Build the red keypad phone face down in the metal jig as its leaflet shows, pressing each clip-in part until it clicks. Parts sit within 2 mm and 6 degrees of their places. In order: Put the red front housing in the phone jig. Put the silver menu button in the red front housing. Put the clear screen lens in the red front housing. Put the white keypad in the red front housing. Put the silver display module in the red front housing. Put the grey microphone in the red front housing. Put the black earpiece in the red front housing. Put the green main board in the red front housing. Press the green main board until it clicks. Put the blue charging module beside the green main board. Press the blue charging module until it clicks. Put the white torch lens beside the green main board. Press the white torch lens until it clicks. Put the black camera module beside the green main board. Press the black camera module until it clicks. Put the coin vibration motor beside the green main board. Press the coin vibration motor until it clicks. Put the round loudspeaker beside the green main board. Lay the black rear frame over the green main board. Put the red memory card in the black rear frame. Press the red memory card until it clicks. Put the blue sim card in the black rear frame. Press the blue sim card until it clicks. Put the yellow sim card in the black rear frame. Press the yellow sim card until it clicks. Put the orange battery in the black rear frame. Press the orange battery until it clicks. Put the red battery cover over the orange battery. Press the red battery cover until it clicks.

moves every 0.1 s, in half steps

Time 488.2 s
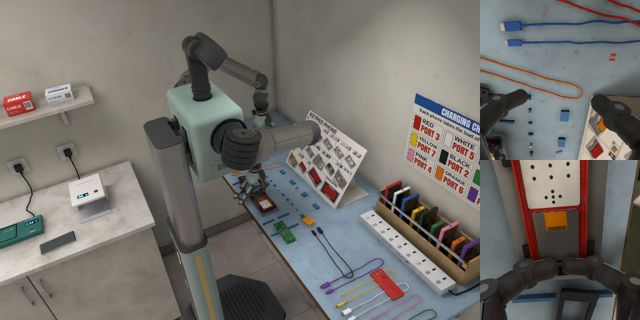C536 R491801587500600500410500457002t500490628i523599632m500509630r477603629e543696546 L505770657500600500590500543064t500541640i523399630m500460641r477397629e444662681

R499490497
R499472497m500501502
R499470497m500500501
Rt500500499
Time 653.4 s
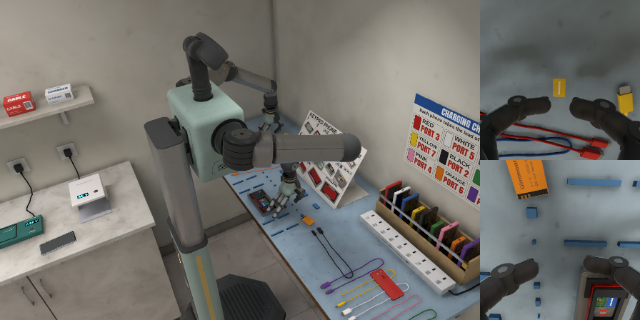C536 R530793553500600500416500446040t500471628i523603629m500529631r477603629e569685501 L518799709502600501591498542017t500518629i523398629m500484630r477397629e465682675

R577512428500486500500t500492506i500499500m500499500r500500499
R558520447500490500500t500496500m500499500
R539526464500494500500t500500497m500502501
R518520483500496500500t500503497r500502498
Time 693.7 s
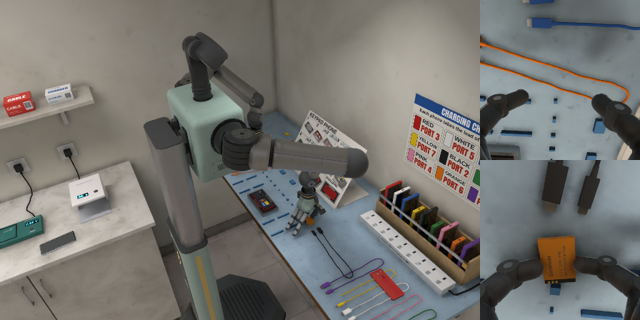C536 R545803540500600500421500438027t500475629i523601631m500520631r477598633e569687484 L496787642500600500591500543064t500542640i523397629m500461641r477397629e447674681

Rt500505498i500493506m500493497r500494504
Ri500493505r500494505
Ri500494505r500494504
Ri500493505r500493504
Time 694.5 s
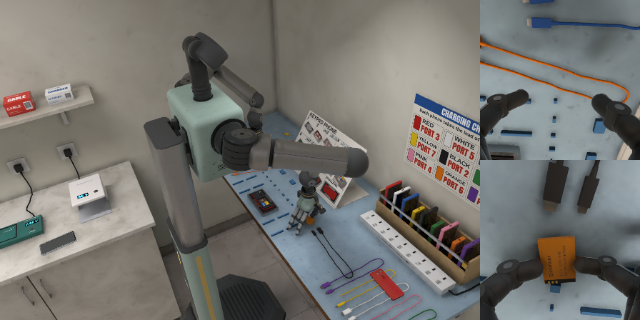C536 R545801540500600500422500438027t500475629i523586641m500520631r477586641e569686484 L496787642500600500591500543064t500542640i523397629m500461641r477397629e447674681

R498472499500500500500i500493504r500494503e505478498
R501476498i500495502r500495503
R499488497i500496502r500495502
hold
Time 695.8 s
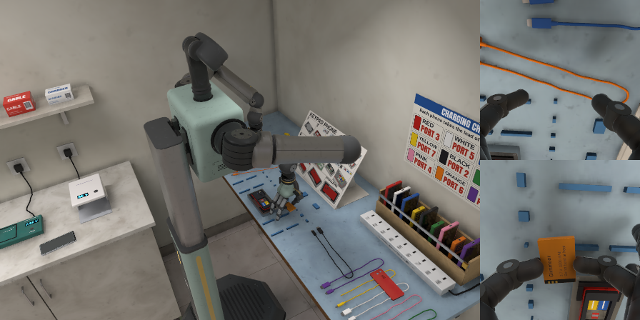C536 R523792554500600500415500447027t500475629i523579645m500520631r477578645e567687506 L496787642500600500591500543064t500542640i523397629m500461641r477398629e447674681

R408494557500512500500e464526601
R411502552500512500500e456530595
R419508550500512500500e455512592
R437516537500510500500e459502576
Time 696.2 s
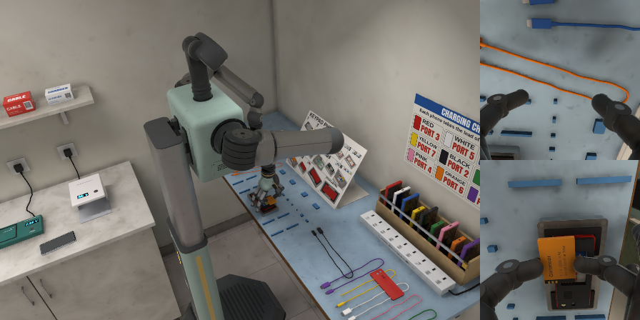C536 R504793567500600500411500455027t500475629i523579645m500520631r477578645e558692528 L496787642500600500591500543064t500542640i523397629m500461641r477397629e447674681

R459522526e469506549
R479516509502502501500e485508519
hold
L500496496
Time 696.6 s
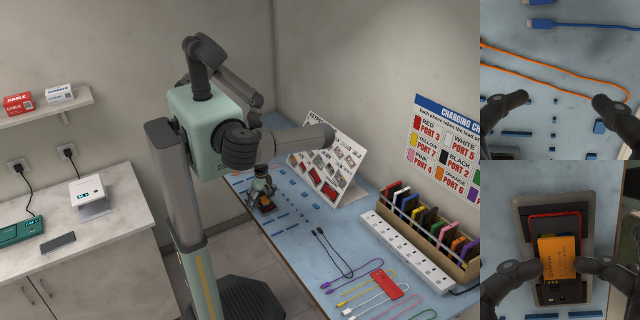C536 R498796571500600500410500457027t500475629i523579645m500520631r477578645e554693535 L496787642500600500591500543064t500542640i523397629m500461641r477398629e447674680

hold
R498498499
hold
hold
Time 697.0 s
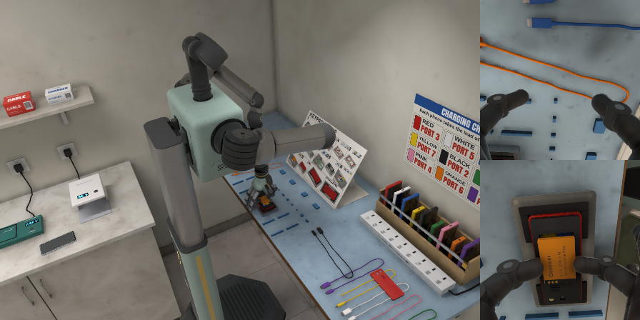C536 R498796571500600500410500457027t500475629i523579645m500520631r477578645e554693535 L496787642500600500591500543064t500542640i523397629m500461641r477397629e447674681

R501502498
R501506498
hold
hold
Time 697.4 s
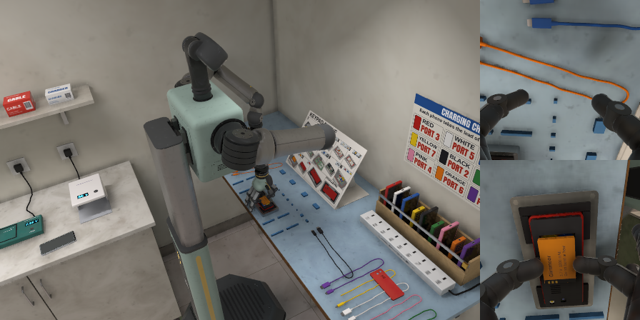C536 R499797571500600500410500457027t500475629i523579645m500520631r477578645e554693534 L496787642500600500591500543064t500542640i523397629m500461641r477397629e447674681

hold
R499504497
R499510497
hold
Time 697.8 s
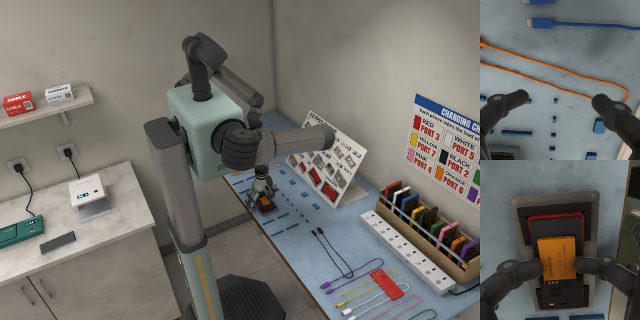C536 R499798571500600500410500457027t500475629i523579645m500520631r477578645e554694534 L496787642500600500591500543064t500542640i523397629m500461641r477398629e447674681

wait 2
R499498497
R500496496
R500500496
R498504495
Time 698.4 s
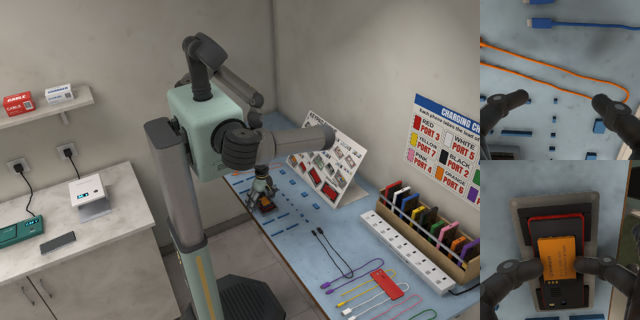C536 R499798571500600500410500457027t500475629i523579645m500520631r477578645e554694534 L496787642500600500591500543064t500542640i523397629m500461641r477398629e447674681

hold
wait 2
Rt500502499m500496498
Rt500500499m500499500
Rt500499500m500501500
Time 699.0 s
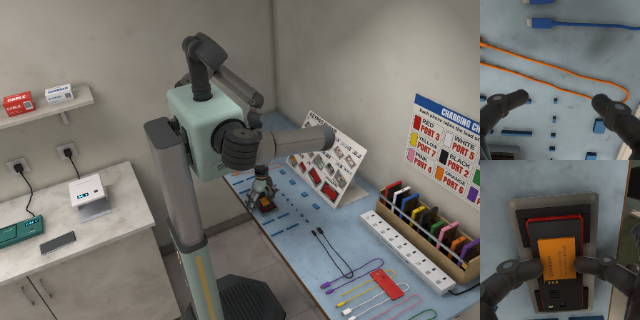C536 R498798570500600500410500457028t500475629i523579645m500520631r477578645e554694534 L496787642500600500591500543064t500542640i523397629m500461641r477397629e447674681

hold
Rt500498500m500502500
Rt500496500i500510495m500505500r500510495
Ri500514492m500506500r500517491
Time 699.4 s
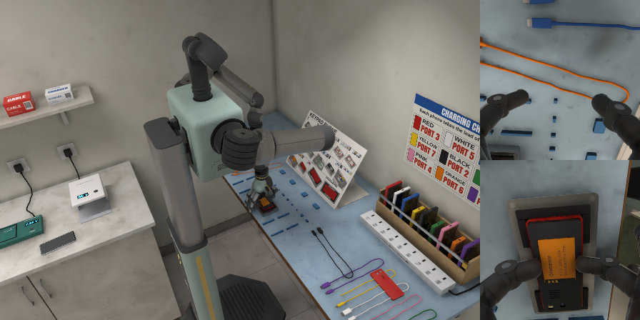C536 R498798570500600500410500457033t500473629i523583643m500523631r477583643e554694534 L496787642500600500591500543064t500542640i523397629m500461641r477397629e447674681

Rt500498500i500514492r500516490
Ri500512492r500513491
Ri500510492r500508493
R500492500t500506500i500508493m500495499r500508493
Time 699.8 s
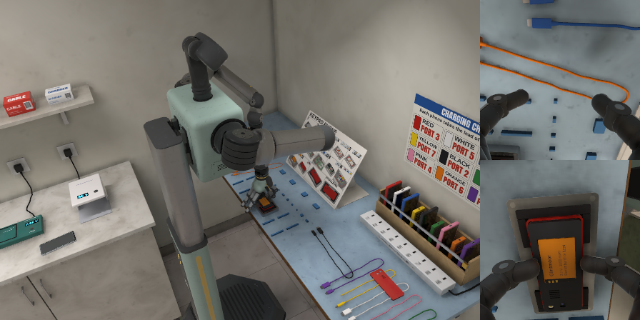C536 R499798570500600500410500457038t500472629i523597634m500527631r477596634e554694534 L496787642500600500591500543064t500542640i523397629m500461641r477397629e447674681

R500478500t500510500m500492499
R500474500t500512500m500489500
Rt500501499m500497499
Rt500505496i500502498m500489494r500501499
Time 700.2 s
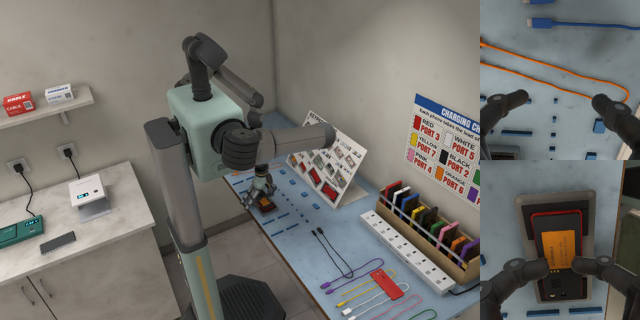C536 R499795571500600500410500457021t500480629i523599633m500518630r477599632e555692534 L496787642500600500591500543064t500542640i523397629m500461641r477397629e447674681

Rt500497500i500504496m500498500r500504497
Rt500501501m500497502
Rt500502502m500500503
Rt500504501
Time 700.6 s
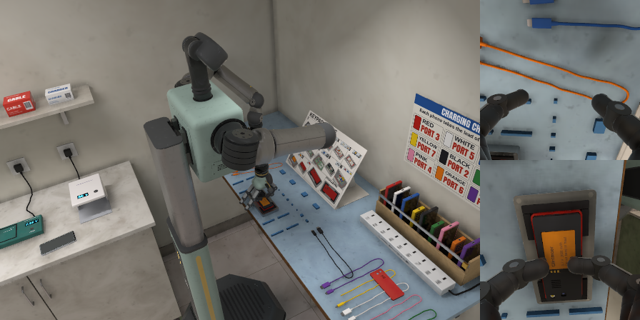C536 R499795571500600500410500457016t500481629i523598633m500514631r477602630e554692534 L496787642500600500591500543064t500542640i523397629m500461641r477397629e447674681

R499500497t500507497i500503497m500490495r500498501
R499508497t500502500i500505496m500499500r500500499
R499518497t500501500m500501501r500501499
R499516497
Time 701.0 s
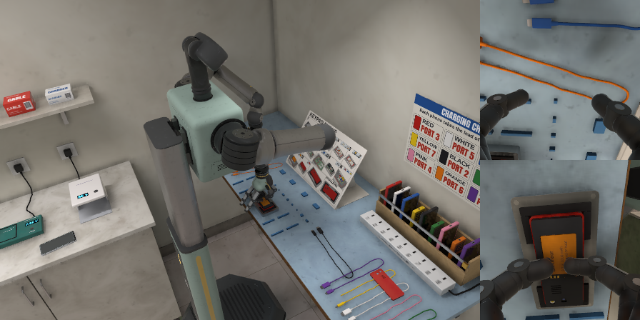C536 R499797571500600500410500457010t500485629i523600631m500512630r477602629e554694534 L496787642500600500591500543064t500542640i523397629m500461641r477397629e447674681

R499510497500500500500
R499508497
R499508497m500501500
R499506497
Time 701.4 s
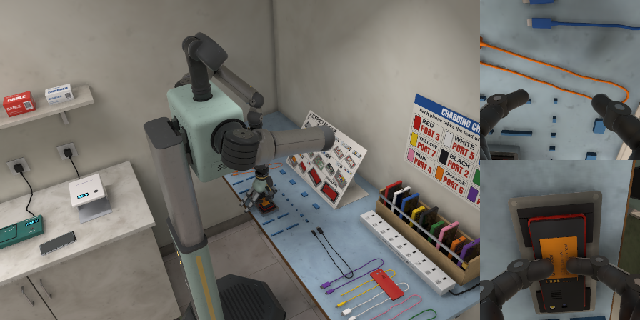C536 R499799571500600500410500457011t500485628i523602630m500513630r477603629e554695534 L496787642500600500591500543064t500542640i523397629m500461641r477398629e447674681

hold
hold
R497484496m500501501
R497468496
R499474497
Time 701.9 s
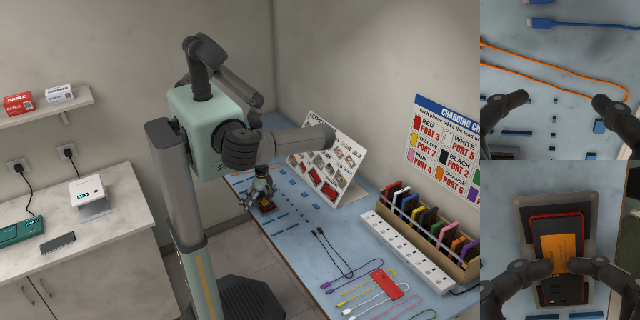C536 R499796571500600500410500457012t500484629i523602630m500514631r477603629e554693534 L496787642500600500591500543064t500542640i523397629m500461641r477397629e447674681

hold
hold
hold
R520498475t500496500m500503500
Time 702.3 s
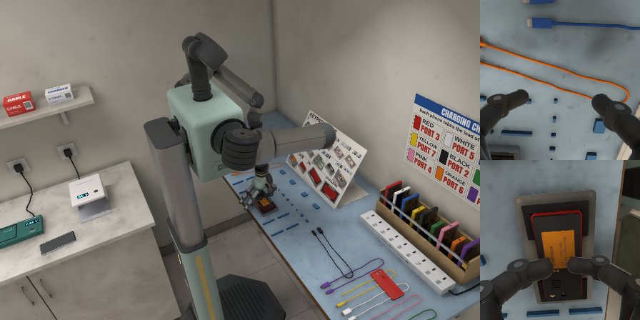C536 R499795570500600500410500457012t500484629i523602630m500514631r477603629e554692534 L496787642500600500591500543064t500542640i523397629m500461641r477397629e447674681

R543498450t500493500m500507500
R563498429t500490501m500510500
R576498414t500488500m500512500e550474398
R582498406t500488500m500512500e547468382
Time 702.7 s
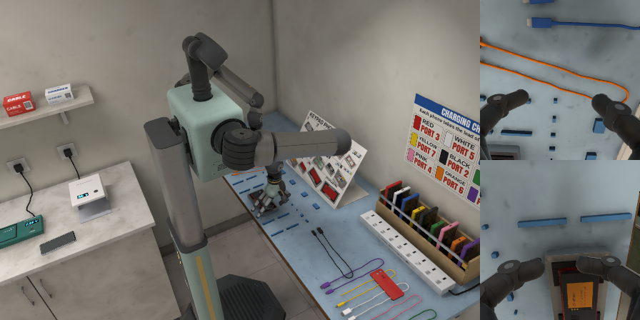C536 R514794554500600500410500457033t500474629i523602630m500525631r477603629e564689517 L496787642500600500591500542064t500542640i523397629m500461641r477397629e447674681

R584498407500502500500t500488503m500511503e539468371
R580498409e527470369
R580498409e515474363
R583498408e499488345
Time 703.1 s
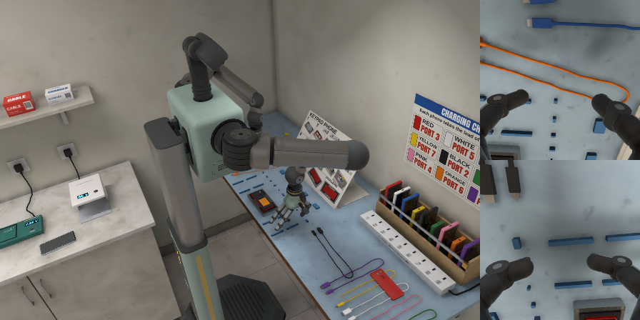C536 R533794534500600500409500458051t500465632i523602630m500534634r477603629e570682488 L496787642500600500590500543064t500542640i523397629m500461641r477397629e447674681

R585498405e484488348
R583500404501502498500e470488357
R584500407e460490372
R583500408e459482394
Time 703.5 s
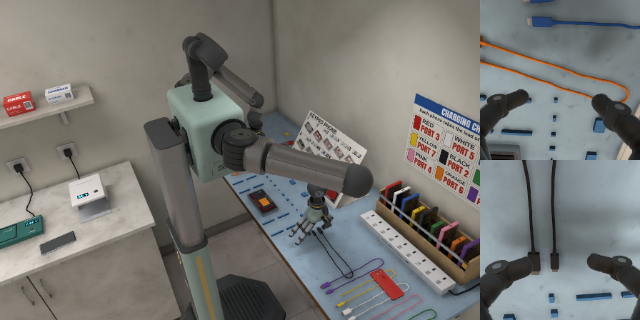C536 R552794513500600500409500458052t500464632i523602630m500534634r477603629e564680456 L496787641500600500591500543064t500542640i523397629m500461641r477397629e447674681

R584500407500500500500
R582500410
R582500410e459496437
R586500408501502498500
